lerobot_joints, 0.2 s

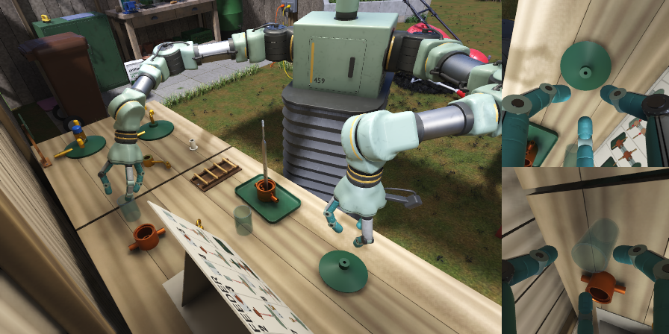R joints 88 60 -99 79 -115 62 63, 628 -457 101, 45 2 -89, -49 84 -23, 69, tips 0 -43 146, 37 21 146, -37 21 146. L joints 97 32 -99 87 -116 104 57, 552 180 158, -1 1 -100, 82 58 -1, 39, tips 0 27 147, 23 -13 146, -24 -14 146. Torso joints 395. Base. Camera 1000 211 663, -68 -41 -61, -47 88 -7
{"right_j1.pos": 87.7, "right_j2.pos": 60.2, "right_j3.pos": -98.8, "right_j4.pos": 78.6, "right_j5.pos": -114.8, "right_j6.pos": 62.3, "right_j7.pos": 62.5, "right_grip.pos": 49, "right_thumb_x.pos": 0.0, "right_thumb_y.pos": -42.8, "right_thumb_z.pos": 146.4, "right_index_x.pos": 37.0, "right_index_y.pos": 21.3, "right_index_z.pos": 146.4, "right_middle_x.pos": -36.5, "right_middle_y.pos": 21.2, "right_middle_z.pos": 146.4, "left_j1.pos": 97.3, "left_j2.pos": 32.0, "left_j3.pos": -99.0, "left_j4.pos": 86.9, "left_j5.pos": -116.1, "left_j6.pos": 104.1, "left_j7.pos": 56.6, "left_grip.pos": 27, "left_thumb_x.pos": 0.0, "left_thumb_y.pos": 27.5, "left_thumb_z.pos": 146.5, "left_index_x.pos": 23.5, "left_index_y.pos": -13.4, "left_index_z.pos": 146.3, "left_middle_x.pos": -23.6, "left_middle_y.pos": -14.1, "left_middle_z.pos": 146.2, "t1.pos": 395.1, "forward.pos": 0.0, "left.pos": 0.0, "turn_left.pos": 0.0}

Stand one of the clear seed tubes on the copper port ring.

{"right_j1.pos": 84.2, "right_j2.pos": 59.5, "right_j3.pos": -99.0, "right_j4.pos": 77.3, "right_j5.pos": -114.5, "right_j6.pos": 58.2, "right_j7.pos": 64.0, "right_grip.pos": 49, "right_thumb_x.pos": 0.0, "right_thumb_y.pos": -43.0, "right_thumb_z.pos": 146.4, "right_index_x.pos": 37.4, "right_index_y.pos": 21.4, "right_index_z.pos": 146.5, "right_middle_x.pos": -36.6, "right_middle_y.pos": 21.4, "right_middle_z.pos": 146.5, "left_j1.pos": 97.5, "left_j2.pos": 32.0, "left_j3.pos": -99.0, "left_j4.pos": 86.9, "left_j5.pos": -116.0, "left_j6.pos": 104.2, "left_j7.pos": 56.5, "left_grip.pos": 27, "left_thumb_x.pos": 0.0, "left_thumb_y.pos": 27.1, "left_thumb_z.pos": 146.2, "left_index_x.pos": 23.8, "left_index_y.pos": -13.7, "left_index_z.pos": 146.4, "left_middle_x.pos": -23.9, "left_middle_y.pos": -14.3, "left_middle_z.pos": 146.3, "t1.pos": 393.7, "forward.pos": -0.1, "left.pos": -0.1, "turn_left.pos": 0.0}
